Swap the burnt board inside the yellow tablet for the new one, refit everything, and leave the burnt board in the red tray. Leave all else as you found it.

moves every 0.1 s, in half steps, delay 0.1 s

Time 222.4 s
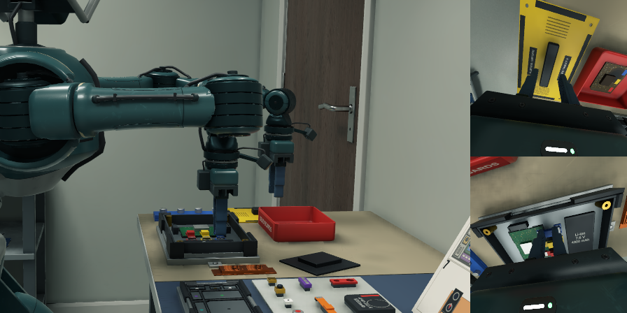C508 R495587582500600500520500402015e500520508 L526582652499600499519500402041e455522677

hold
R500500500
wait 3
R500500500500500500512
hold
hold
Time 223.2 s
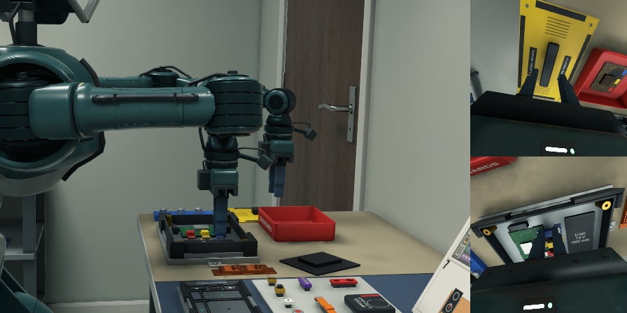C508 R495587582500600500520500402015e500520508 L526582652499600499520500402041e455522677

hold
hold
R500486500
R500470500
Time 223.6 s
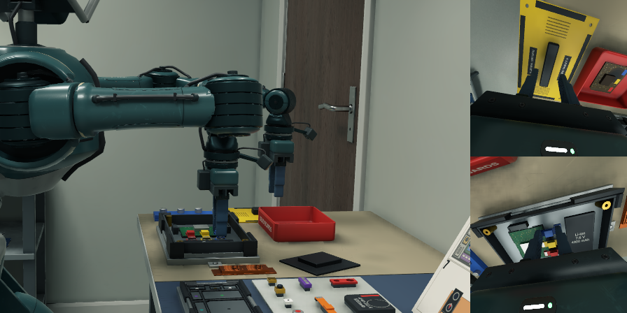C508 R495587582500600500520500402027e500520508 L526582652499600499519500402041e455522677

R505458484
R513456463500500500517
R519468437
R524486418
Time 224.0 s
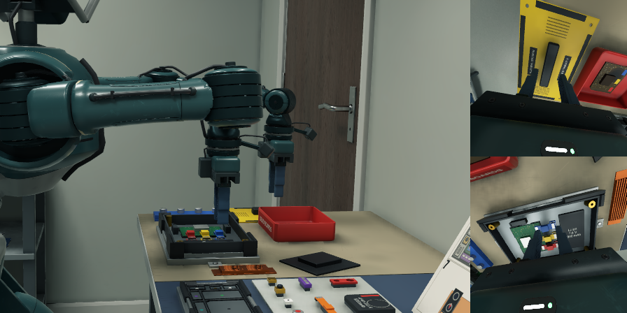C508 R496579578500600500520500402033e500516504 L526582652499600499519499402041e455522677

R529498404
R529500402
R529500404
R527502408
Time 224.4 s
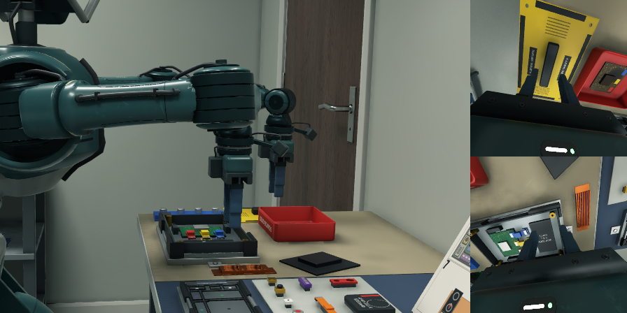C508 R502577559500600501520501402044e496516485 L526582652499600499519499402041e455522677

R524512422e469504434
R516526439e475510452
R511532465e486510473
R505532486
